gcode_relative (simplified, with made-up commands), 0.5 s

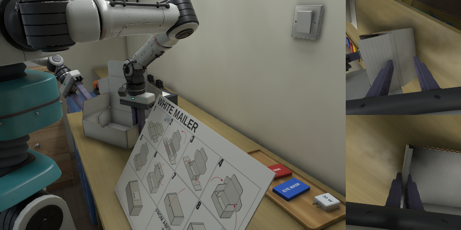R 430 -112 30, 0 0 -100, -1 100 0, 9. L 427 145 82, 0 -72 -69, 0 69 -72, 47. Base. Camera -289 -738 494, 77 51 -38, 54 -84 -3

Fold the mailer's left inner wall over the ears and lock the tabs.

T1 G91 G1 X0.0 Y0.0 Z0.0 A0.0 B0.0 C0.0 S0.1
T2 G91 G1 X-0.4 Y-28.4 Z4.7 A3.8 B0.3 C0.1 S47.7
